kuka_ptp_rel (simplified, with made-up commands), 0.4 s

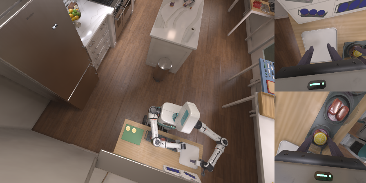R joints 83 -17 -100 84 -95 82 -9, 300 162 134, 0 0 -100, -94 -34 0, 68. L joints 72 75 -69 107 87 -94 31, 410 398 212, -1 0 -100, -1 -100 0, 62. Torso joints 379. Base. Camera 397 -417 1704, -38 -4 -92, -28 96 8

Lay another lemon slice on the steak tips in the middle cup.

R: PTP_REL {A1 3.79, A2 1.80, A3 3.93, A4 3.41, A5 3.03, A6 3.22, A7 0.93}
R: GRIP(75.9)
